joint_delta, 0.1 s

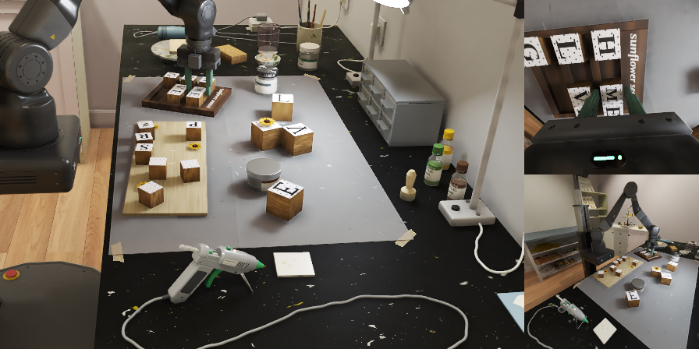R joints -41 47 87 0 45 153, 482 286 49, 0 0 -100, 93 -37 0, 46. Torso joints 416. Base. Camera 371 -1443 764, 15 86 -49, 99 -15 5

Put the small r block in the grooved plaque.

R502465500500536483500 B500500500
